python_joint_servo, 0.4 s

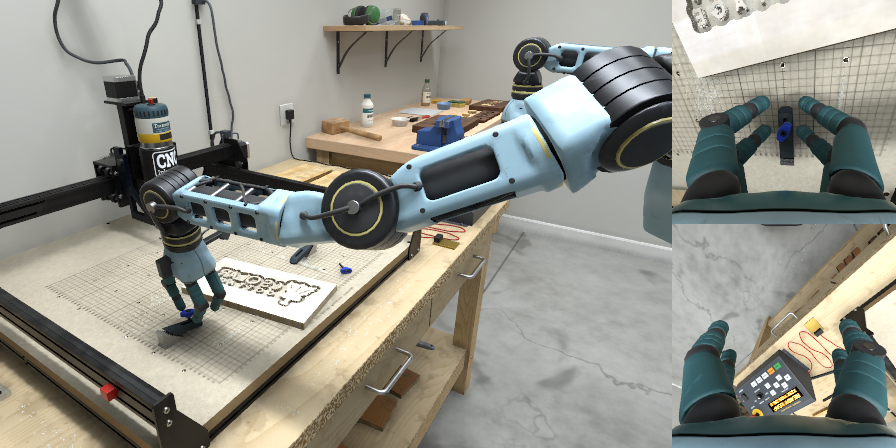R joints 90 -3 -84 45 -94 94 138, 570 13 209, 0 0 -100, 0 100 0, 112, tips 19 -66 131, 19 66 131, -19 66 131, -19 -66 131. L joints 28 53 26 37 34 -86 -13, 382 709 43, 18 -2 -98, -76 -64 -12, 29, tips 19 23 131, 19 -22 131, -19 -23 131, -19 22 131. Torso joints 767. Camera -309 599 481, 90 -18 -40, -20 -98 0
right.servo_j([1.572, -0.050, -1.461, 0.785, -1.648, 1.649, 2.402])
right.gripper.move(0.112)
right.move_thumb(0.019, -0.066, 0.131)
right.move_index(0.019, 0.066, 0.131)
right.move_middle(-0.019, 0.066, 0.131)
right.move_ring(-0.019, -0.066, 0.131)
left.servo_j([0.487, 0.925, 0.456, 0.652, 0.597, -1.499, -0.229])
left.gripper.move(0.029)
left.move_thumb(0.019, 0.023, 0.131)
left.move_index(0.019, -0.022, 0.131)
left.move_middle(-0.019, -0.023, 0.131)
left.move_ring(-0.019, 0.022, 0.131)
torso.move(0.767)

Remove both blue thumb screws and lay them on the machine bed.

left.servo_j([0.498, 0.919, 0.462, 0.645, 0.585, -1.492, -0.153])
left.gripper.move(0.013)
left.move_thumb(0.019, 0.014, 0.131)
left.move_index(0.019, -0.014, 0.131)
left.move_middle(-0.019, -0.013, 0.131)
left.move_ring(-0.019, 0.012, 0.131)
